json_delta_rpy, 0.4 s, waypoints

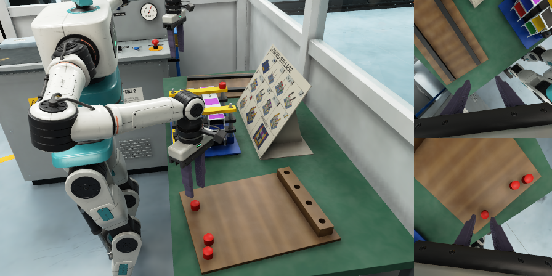R 320 -437 902, 0 0 -100, -75 -66 0, 39. L 380 320 1038, 0 0 -100, -56 -83 0, 68. Base. Camera 232 -1161 1539, 15 83 -55, 98 -20 -4

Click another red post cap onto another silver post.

{"right": {"position": {"x": -4.3, "y": -5.1, "z": -57.1}, "rotation": {"roll": -0.1, "pitch": 0.2, "yaw": 0.0}}, "left": {"position": {"x": 0.2, "y": 0.0, "z": -0.1}}, "base": {"forward": 0.0, "left": -0.1, "turn_left": 0.0}}
